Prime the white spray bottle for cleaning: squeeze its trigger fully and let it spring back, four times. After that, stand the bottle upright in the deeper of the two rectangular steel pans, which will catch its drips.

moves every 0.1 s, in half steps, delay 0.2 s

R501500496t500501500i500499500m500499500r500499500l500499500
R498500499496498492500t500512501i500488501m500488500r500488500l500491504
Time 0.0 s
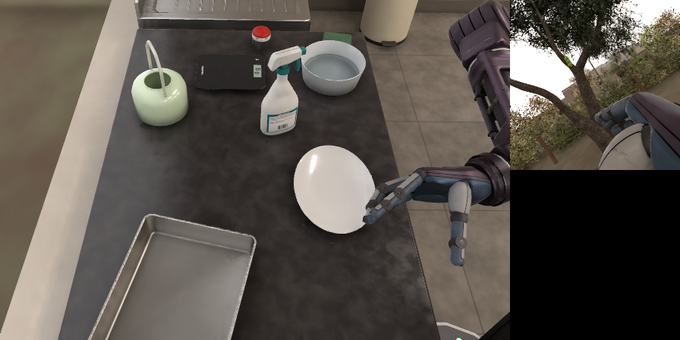C551 R548608322451518415413483547081t513490603i518589604m503590605r489590602l476588586e595607414

R492502504489496482500t500511501i500486501
R486502512479492466500t500513501i500487501m500488500r500489500
R479502520471488453500t500505500i500496500m500495500l501494503
R473498531463484446500t500505500i500497500m500495500r500495500
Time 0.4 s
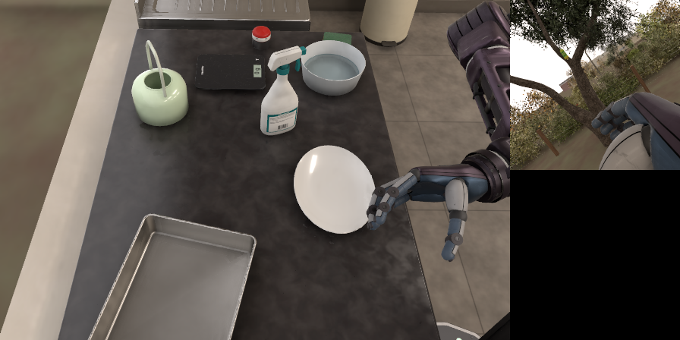C551 R546609323455517412411498545063t513501605i518576605m503578605r489578602l476580589e594609416

R472496541456482442500t500506500i500498500m500499500
R470494553453480443500t501518499i500491500m500495500
R472494560452480449500t500507500i500497500m500498500l500499500
R472494567452480453500t500496500i500502500m500499500
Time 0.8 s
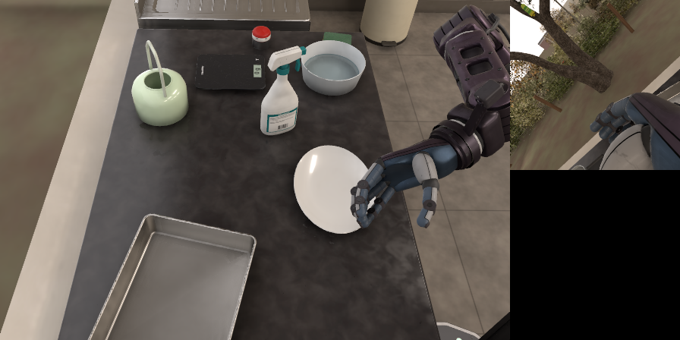C551 R541608331471504404415545527051t513509605i518571606m503574605r490574602l477575592e593618426

R473496569453482457500
R475498570454482462500
R477500570454482466500t500497500
R477502572453482470500
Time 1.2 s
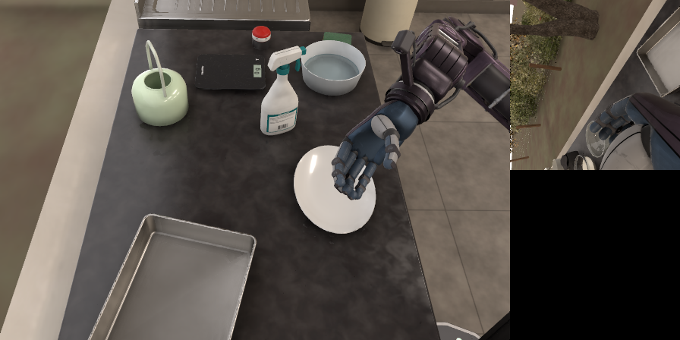C551 R535606346482478404432574496054t513506605i518573606m503573605r490573602l477575591e593631436

R478504573450480471500
R480508569447480474500
R482510568447480476500
R482512568444480480500
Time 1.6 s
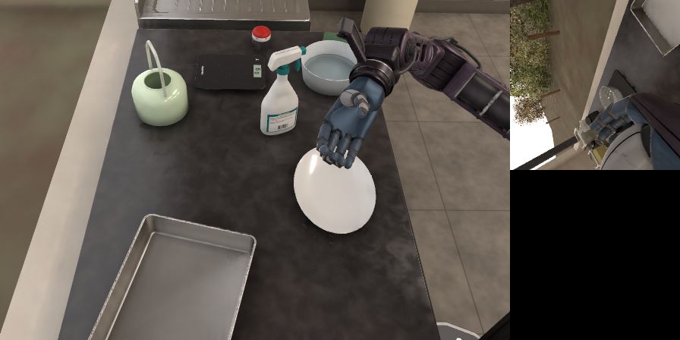C551 R530606363487446417454577457055t513506605i518573606m503573605r490573602l477575591e593647441

R482512568440478483500
R485516567438476484500
R485518567437476486500
R487522567433474487500e495586471
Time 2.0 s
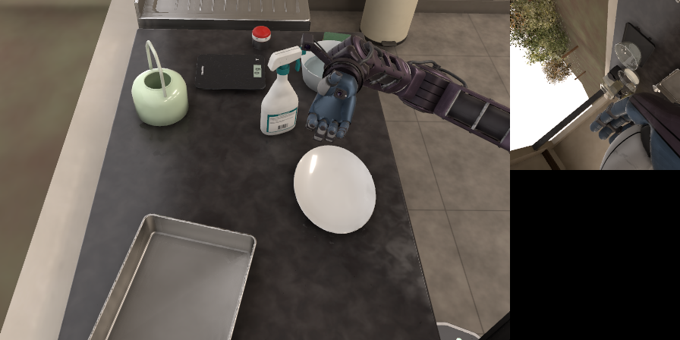C551 R526608377488421440470560426055t513506605i518573606m503573605r490573602l477575591e593664441

R489522566430474488500
R490526568426472489500
R490528568425472490500
R492530569425472490500
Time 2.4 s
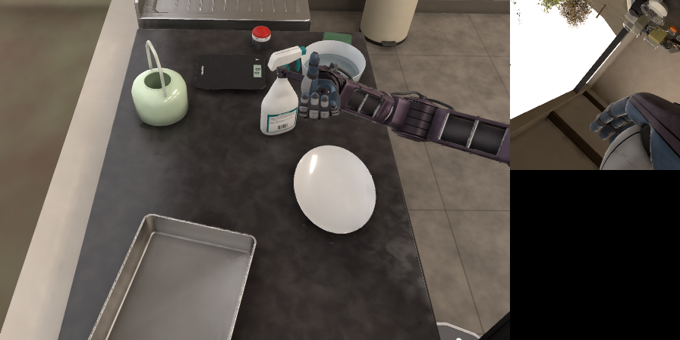C551 R523612394487402482490519402055t513506605i518573606m503573605r490573602l477575591e591682434

R494528570423470492500
R495530572422470494500
R495530572423470498500
R495530572424472501500
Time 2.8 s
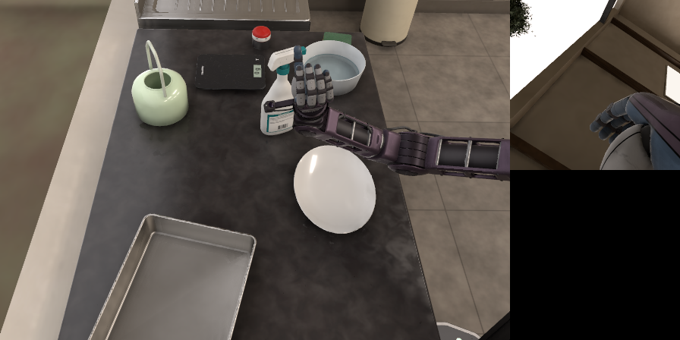C551 R521619412479407531509466406055t513506605i518573606m503573605r490573602l477575591e591695421

R495530574425472503500
R496534577427474506500
R496536577430476509500
R496538577431476513500
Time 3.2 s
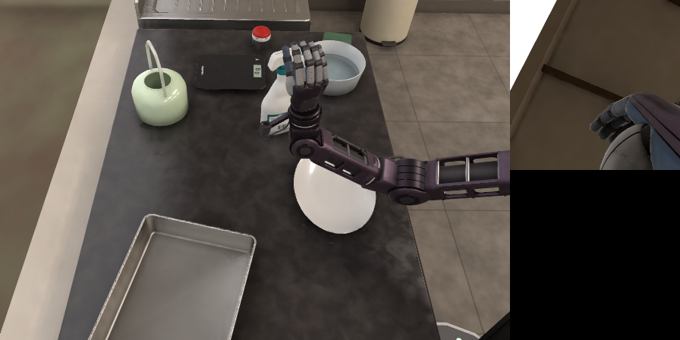C551 R519627430469434569524425439055t513506605i518573606m503573605r490573602l477575591e589701408

R498538577434478516500
R501544574436480521500
R502548570438482524500e485482470
R507554568439484526500
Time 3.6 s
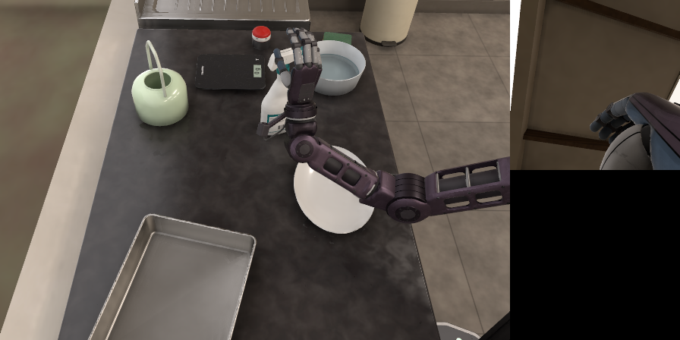C551 R518638448462468587539409484055t513506605i518573606m503573605r490573602l477575591e586700398

R511560563438486528500
R518568556439486533500
R524576550438486537500
R529586545437486538500e506510481
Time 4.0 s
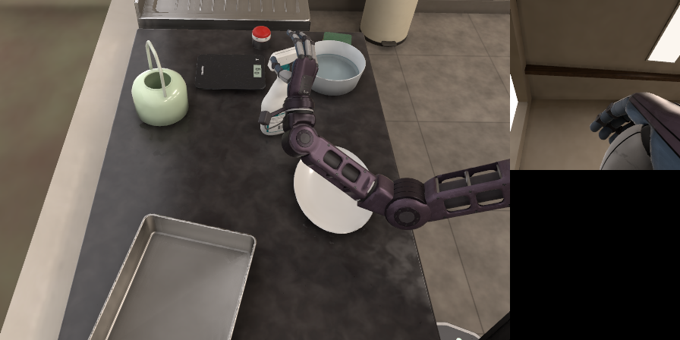C551 R519653462456500590555421527055t513506605i518573606m503573605r490573602l477575591e584698393

R536592539436486540500e516524495
R540594532438486543500e525534502
R541592524440488543500e528538503
R537584514447488540500e531540508
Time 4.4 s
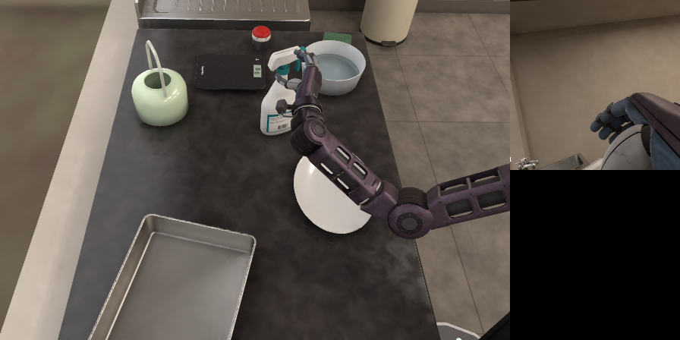C551 R525674471443523579567458561055t513506605i518573606m503573605r490573602l477575591e588702391

R533574509455490536500e534538513
R528558505464492528500e527530509
R521544500472492522500e520520498
R513526498483496513500
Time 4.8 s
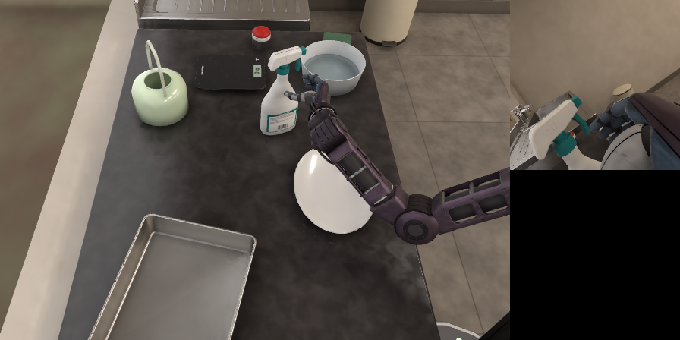C551 R532690473431531565568498573055t513506605i518573606m503573605r490573602l477575591e594710393

R507508498492498506500
R503500499497500501500
hold
hold
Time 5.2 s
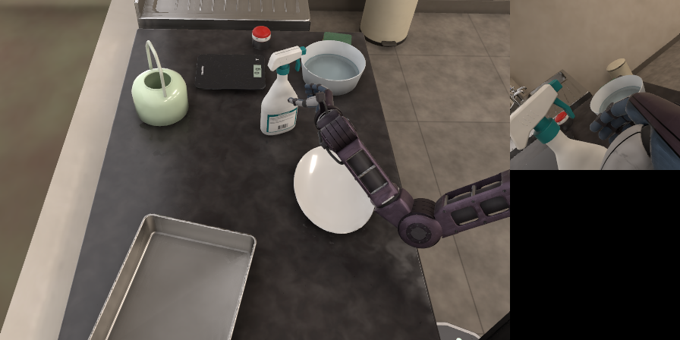C551 R533694473427532561566509575055t513506605i518573606m503573605r490573602l477575591e595711392

hold
hold
R503498497
R504496495
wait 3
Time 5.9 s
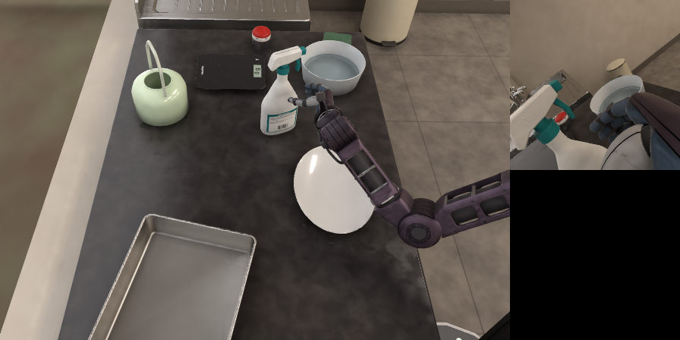C551 R533693473427532561566509575055t513506605i518573606m503573605r490573602l477575591e595711391

R504504508506504506500i500501500r500497500l500498500e511510518
R505510518513508513500t500510500i500496500m500497500e522518535
R507518530517512518500t500503500i500497500l500498500e528522549
R505520537520514521500t501513499i500494500m500496500e526514557
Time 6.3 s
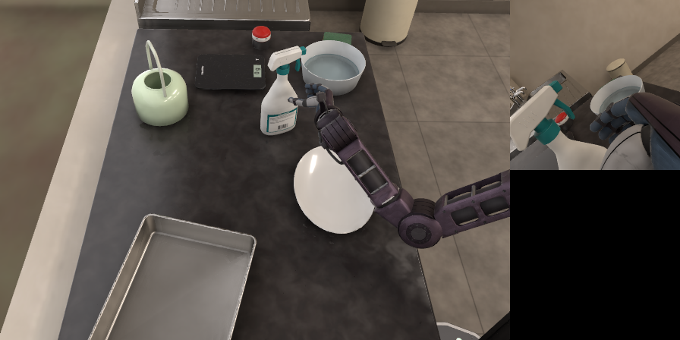C551 R533694474428528563567508573055t513506605i518574606m503573605r490572602l477574592e597713395

R489518547517512518500t500498500i500499500m500499500e511496563
R470514553511508512500t500497500e488474561
R460508552504504506500
R460506544
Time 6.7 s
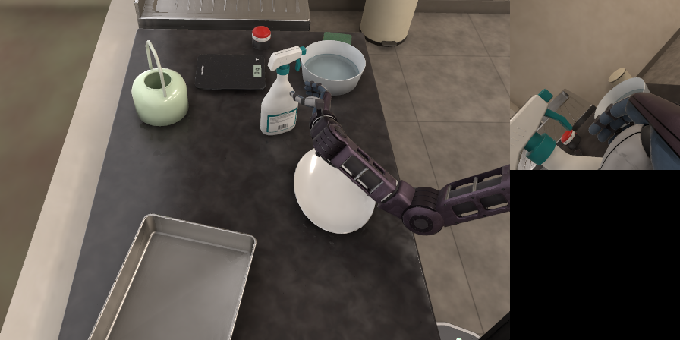C551 R532697483431511572573508568043t513513605i518569606m503570605r490571602l477572592e599712407

R469502532
R478500522
R488498511
hold
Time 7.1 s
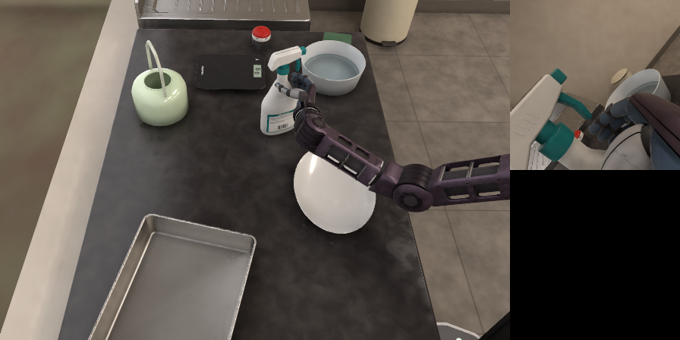C551 R524699492432509573573509567048t513509605i518570606m503570605r490571602l477572592e594704413

hold
hold
hold
R501498496502500501500t500504500i500496500m500495500r500495500l500494500
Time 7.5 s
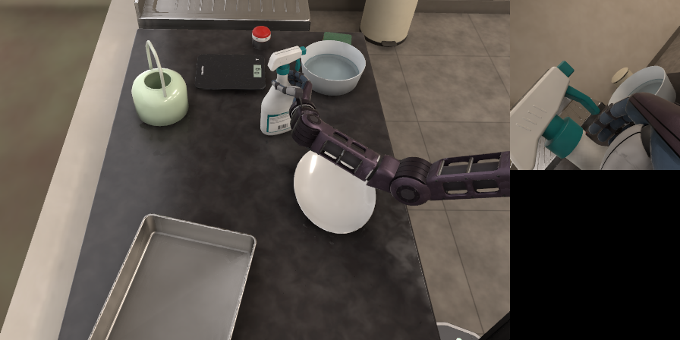C551 R523699493432509573573509568048t513509605i518570606m503570605r490571602l477573591e593703414

R500498494502502501500l500499500
Rt500504500i500496500m500495500r500500499
Rt500504500i500495500m500495500r500502500
Rt500504500i500494500m500495500
Rt500504500i500494500m500495500
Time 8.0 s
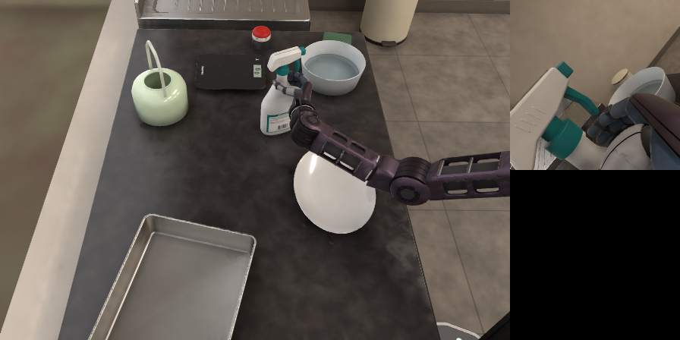C551 R523699493432508573574508567038t513514605i518564606m503564605r490571602l477572591e593703414

Rt500504500i500493500m500500499
Rt500504500i500493500
Rt500504500i500495500m500501500
Rt500504499i500499499
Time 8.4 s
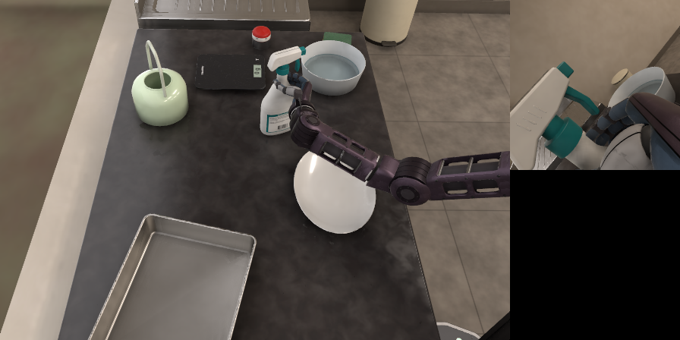C551 R523699493432508573574508567031t513517605i518558606m503563605r490571602l477572591e593703414

Rt500501499i500495499l499499500
Rt501515496i499487497m500496499r500498500l500498501
Rt502528490i499479493m500492497r500496500l500497501
Rt504537483i499476490m500489496r500495499l500496501
Ri499475490m500491497r500494499l500498500
R501496498499498502500
R503490499499494502500l500498500
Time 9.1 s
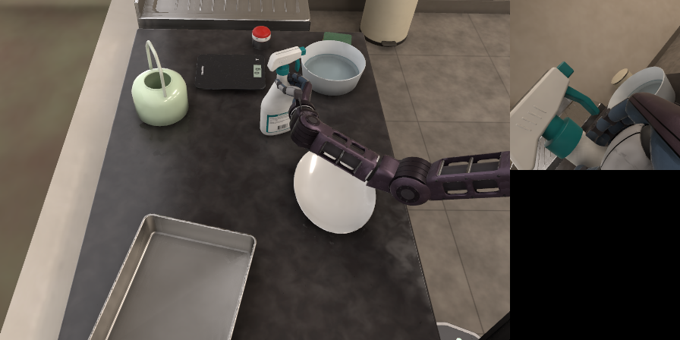C551 R523699493432509573574508567025t513521604i519557606m503561604r490569602l477571592e593703414

R503486499499486502500i498475490l500497501
R504486499502476501500t505535483
R506488500502470501500
R508490501499470502500t509535483i503474489r500495500l499499500
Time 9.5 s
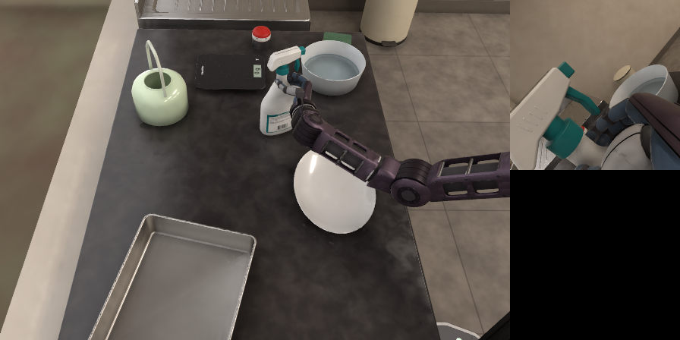C551 R523698493427509568569509572024t510522604i515557606m503560604r490568602l478570592e596707414

R506494502499470502500
R506496502502470501500
R506498500502472501500
R507502498501480503500
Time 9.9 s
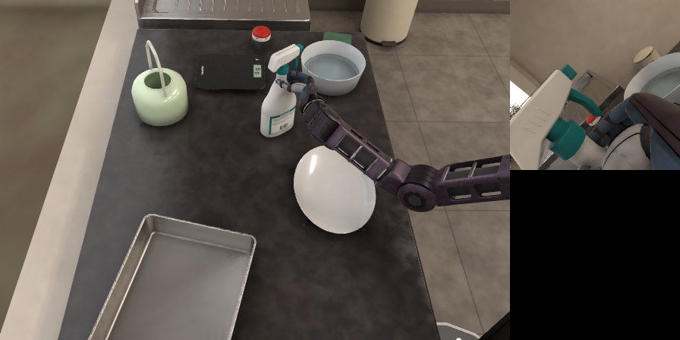C551 R523698493414509551552509585024t510522604i517557606m503560604r490566602l477569592e603712416

R505504497499488502500
hold
R501504498
Rt508536483i499475490m500494499l498499500
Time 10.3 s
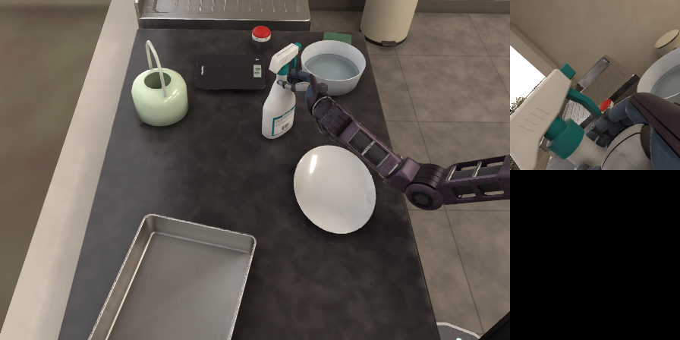C551 R523698493409508540540509591024t511522604i518557606m504559604r490566602l478570592e607714418

hold
Rt507528489i500480493m500496499r499497500
Rt503510498i505493499m500499500r500499500l501500500
Rt501499500i503501500m500501500r501502500l501501500
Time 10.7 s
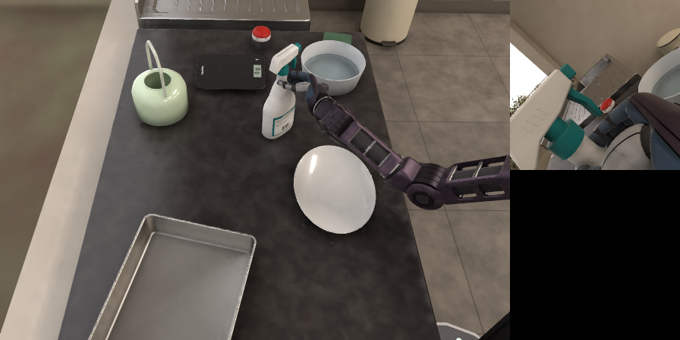C551 R524698493409508540540508591024t510521604i513557605m503559604r490566602l476569592e607714419

Rt500497500i501503500m500503500r500504500l501502500
Rt500496500i501505500m500506500r500506500l500505500
Rt501484499i501519499m500518500r500516500l499513496
Rt501472498i501525499m500523501r500518500l499514495
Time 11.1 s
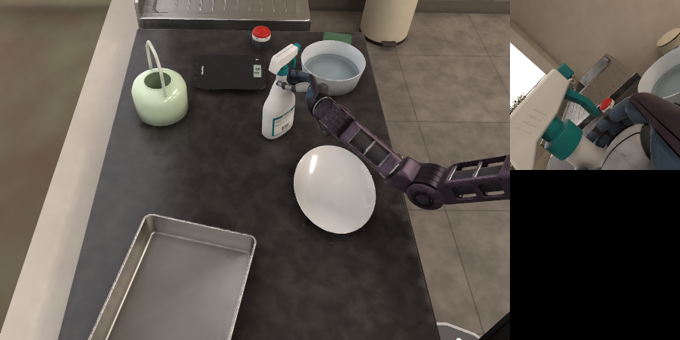C551 R523699493409508540540509591030t512517604i517559606m503561604r490568602l478571592e607714418

Ri500520499l499511495
Rt500488499m500508500r499506500l500506497
Rt500500501r499498500l500501499
Rl500498501
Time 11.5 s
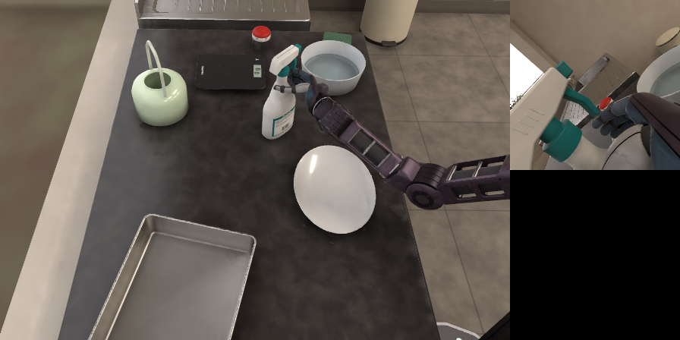C551 R523699493409508540540509591078t512492603i518583605m503583605r490586602l477585587e607714418

hold
Rl500498501
R501496498499506496500t500501500l500499501
R501496496497514491500
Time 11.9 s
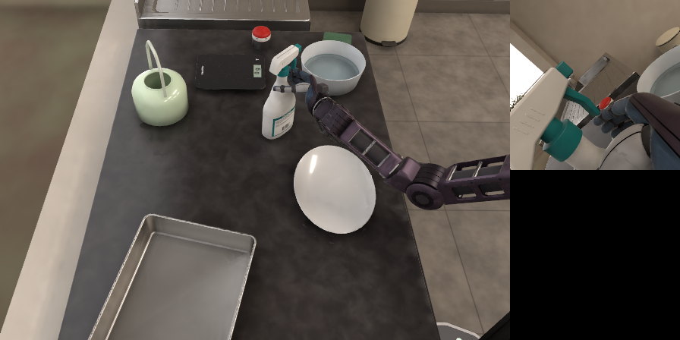C551 R523699493409508540540509591076t512494605i518583605m503583605r489584602l477584588e607714418

R501496496494518487500
R501496496494518487500
R503496499495516488500
R503496499495516488500
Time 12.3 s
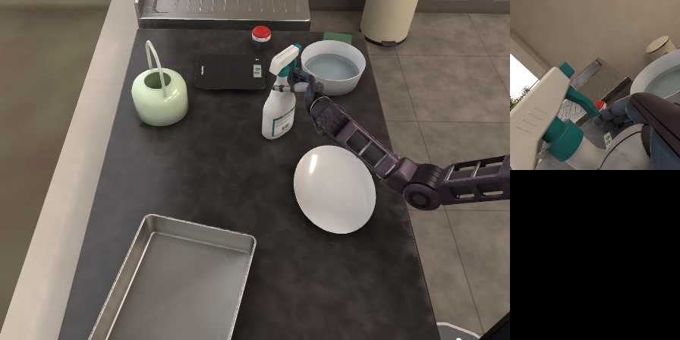C551 R523699493413516548549509587075t512495605i518583605m503583605r489584602l477584588e602711416

R504496499493518489500
R503494499493518489500
R503496499494518487500
R504496499495516488500
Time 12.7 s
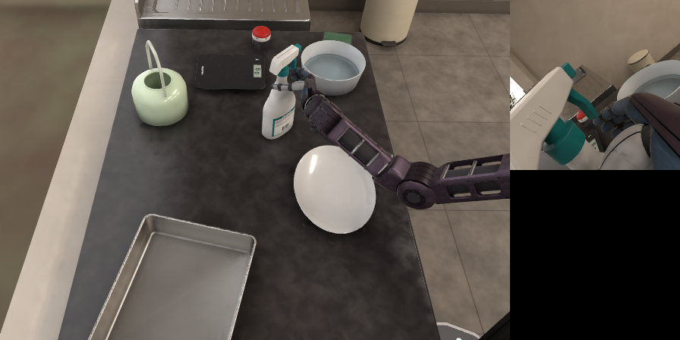C551 R524699494422525557560508580076t512495605i518583605m503583605r489584602l477583588e597707415

R506496500495514490500
R504496499496510492500
hold
hold
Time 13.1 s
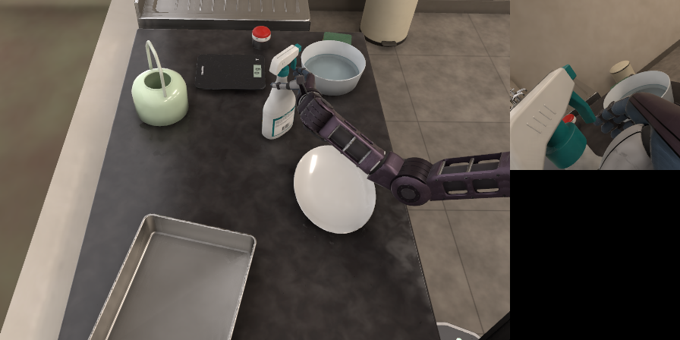C551 R525698494430533564569506572076t512495605i518583605m503583605r489584602l477583588e593703414

hold
R504494499503500499500
R504488499506502494500
R505482497509502490500
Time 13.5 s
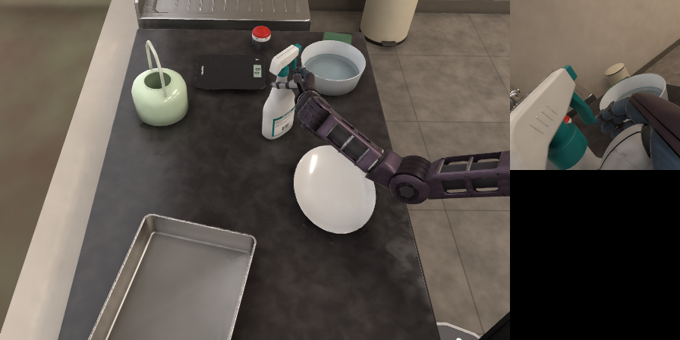C551 R525698494431534565570505572076t512495605i518583605m503583605r489584602l477583588e593703414

R503476497513500487500
R503474497509500490500
R503476497
R501480496503500499500
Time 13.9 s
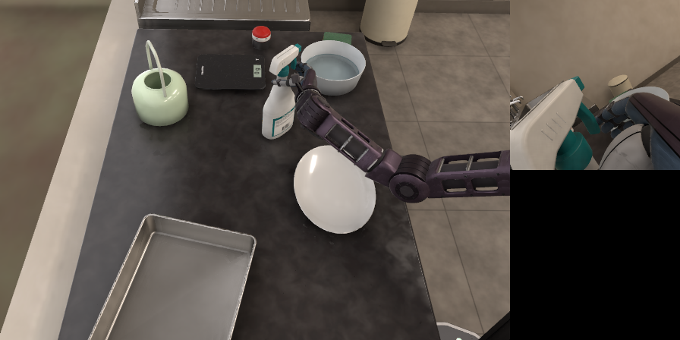C551 R525694494435534567570494571076t512495605i518583605m503583605r489584602l477583588e593702415

R501484496
hold
hold
hold
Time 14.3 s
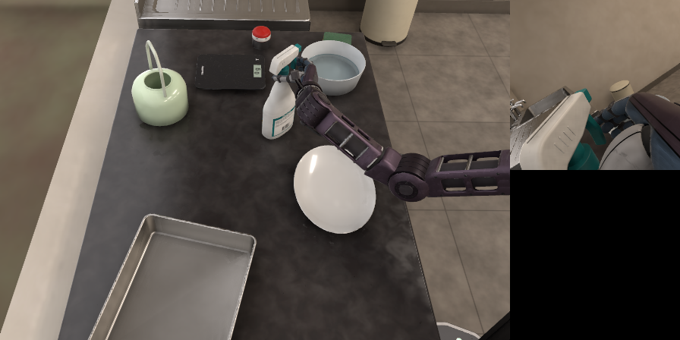C551 R525691494435534568570493571076t512495605i518583605m503583605r489584602l477583588e592701415

R501500496t500512500i500487500m500488500r500489500l500491503
R499500496499500502500
Ri500488500m500488500r500489500l500492503
R499498496497500501500t500499500i500502500m500488500r500489500l500486501
R500498494497500501500t501511500i499494500m500498499r500496500l500496501
